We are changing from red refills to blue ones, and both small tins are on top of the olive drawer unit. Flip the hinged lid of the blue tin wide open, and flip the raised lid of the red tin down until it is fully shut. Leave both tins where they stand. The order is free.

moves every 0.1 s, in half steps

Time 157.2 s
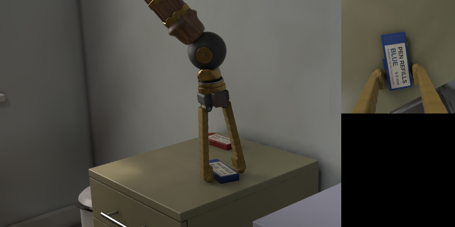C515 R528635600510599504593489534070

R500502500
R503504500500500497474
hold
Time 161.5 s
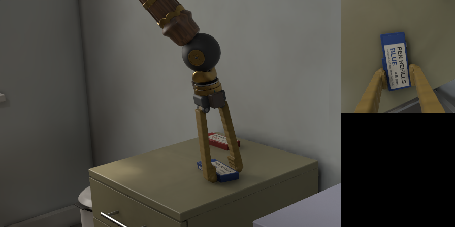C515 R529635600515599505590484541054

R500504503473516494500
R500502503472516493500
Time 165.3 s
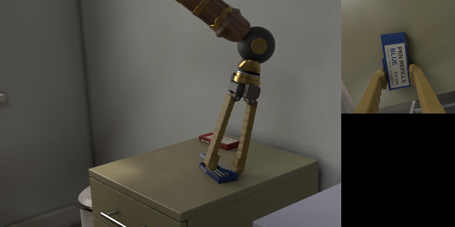C515 R529631601468594489589534532055

R503492500487500533500
R504494502488500529500
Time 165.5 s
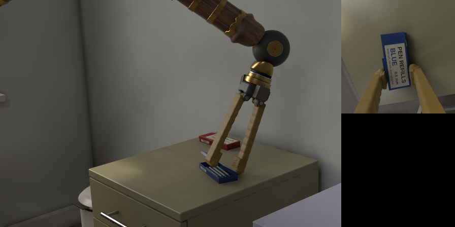C515 R529630601457589485584545530055

R504496502490500525510
R500498500495500515506
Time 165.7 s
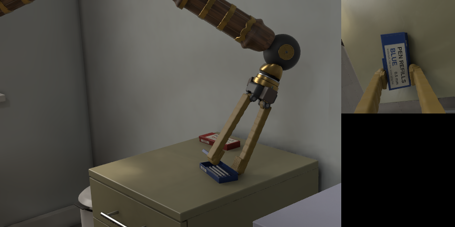C515 R530630601450585482580553529055

hold
hold
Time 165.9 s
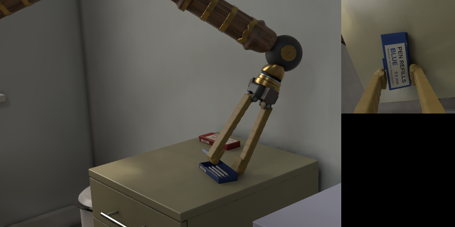C515 R529630601449584482579554529060

R500502500
hold
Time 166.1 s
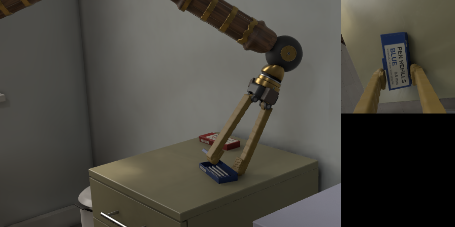C515 R529630601449584482579554529061

R500500500500500497500
R500498500505500485500
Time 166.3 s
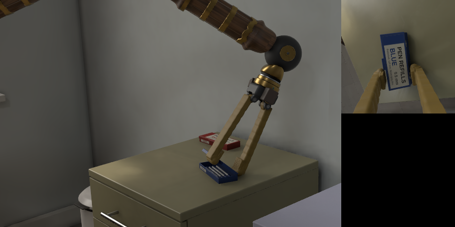C515 R530630601451585482580552529061

R503496500510500472500
R503494500513500467497
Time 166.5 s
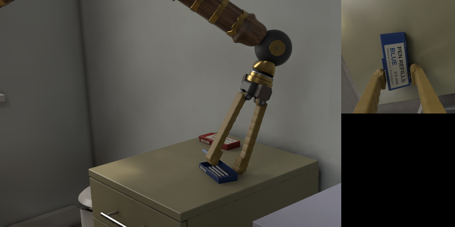C515 R530630601461591486586541531061

R500494500516500467492
R500492500519502467500
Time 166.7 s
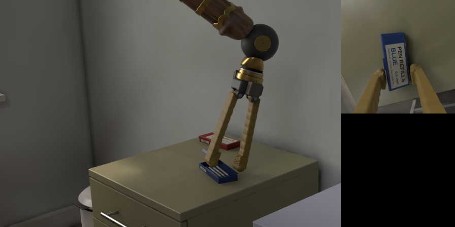C515 R530629601473596492590528533057

R500492500519504467486
R497494500520504469500
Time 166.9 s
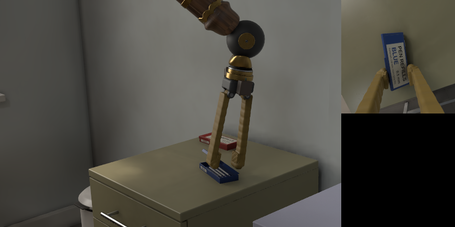C515 R530629601485599499593515533046

R497494500523504472493
R497494497523504472500
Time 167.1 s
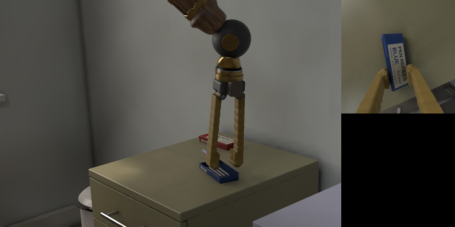C515 R529629601495600508595502532039

R496494498523502472494
R497492500522502470500
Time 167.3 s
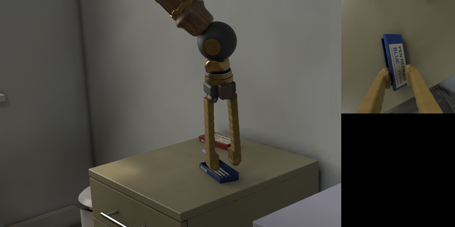C515 R529628601506599516594489531036

R498494501520500469500
R500494500516500470500
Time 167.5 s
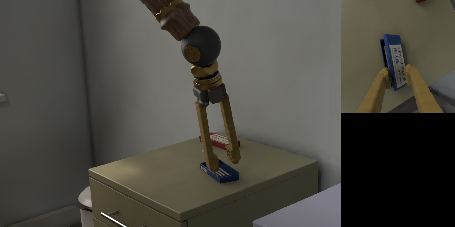C515 R529627601518596523592475530036

R500492500513500470500
R500494500512500471500
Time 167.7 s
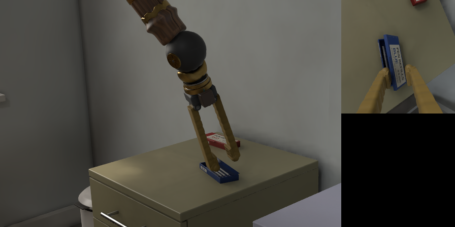C515 R529627601529592527589464529036

R500496500510500475500
R500494500509500476500
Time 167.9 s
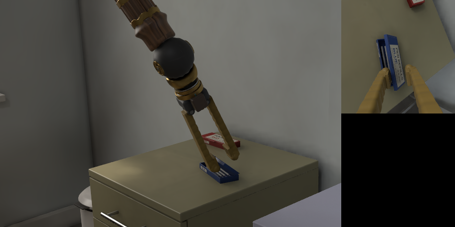C515 R529626601537588530585455527036

R500494500510500478500
R501496502510500478500
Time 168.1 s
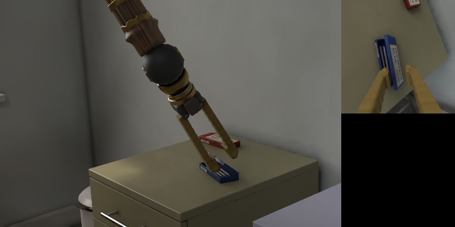C515 R529626600544583533581447525036

R501496502510500475500
R500494500510500472500
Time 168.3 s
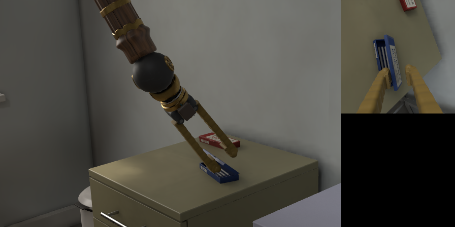C515 R529626601552578535576439523036

R500494500510500469500
R501498502512500468500
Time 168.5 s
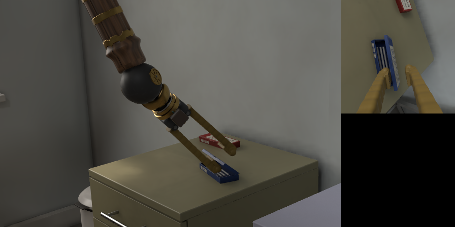C515 R529625601561570538568430521036

R503504500512500465500
R502504499509500474500
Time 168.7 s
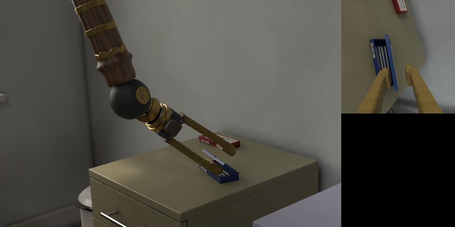C515 R529626601568561541559421518036

hold
hold
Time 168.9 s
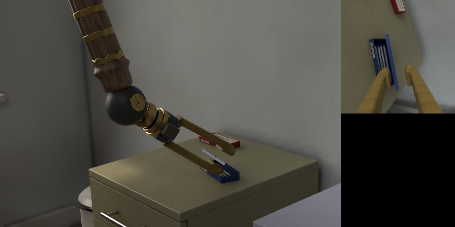C515 R529626601570558541557420517036

R500500500500500500465
hold
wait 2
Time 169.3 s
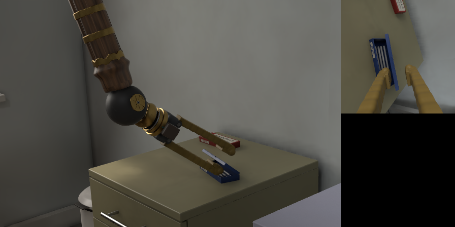C515 R529626601570558541557420517036

hold
R500500500
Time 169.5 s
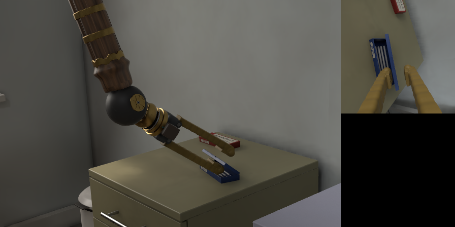C515 R529626601570558541557420517026

hold
hold
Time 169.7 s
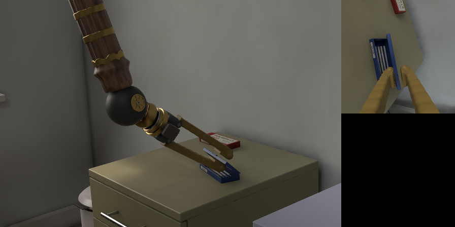C515 R529626601570558541557420517009

hold
hold
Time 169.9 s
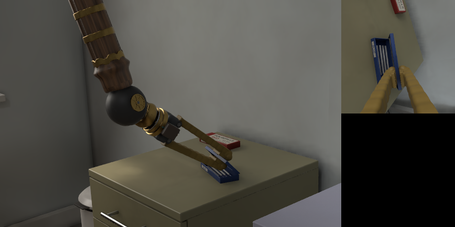C515 R529626601570558541557419517004

hold
hold
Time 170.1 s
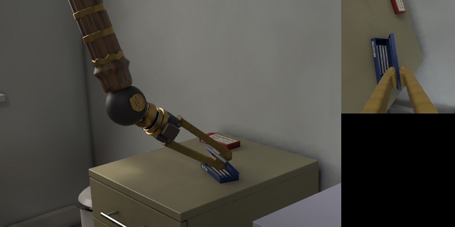C515 R529626601570558541557419517003

R500500500501500502500
hold
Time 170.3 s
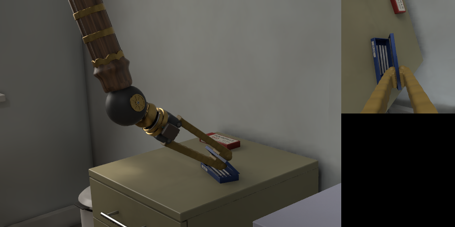C515 R529625601570558541557419517003

hold
R504498505495500515500
